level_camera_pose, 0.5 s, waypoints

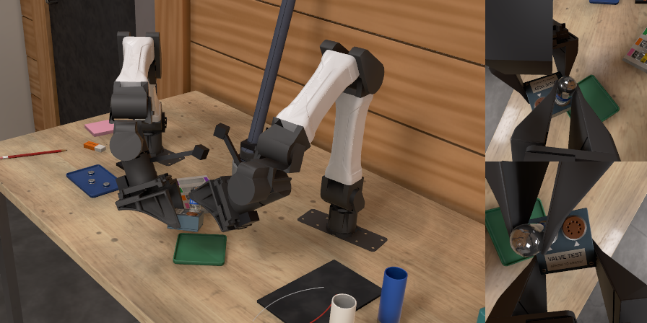R -101 686 1119, 33 88 -33, -13 -31 -94, 60. L -67 643 1143, -72 60 34, 61 32 72, 21. Camera 1645, 1 45 90, 100 -3 0
R475671530533588467487469406060 L483661536428560534561532572021

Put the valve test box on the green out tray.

R474671530533588466487469406050 L483661535428556542561522576016
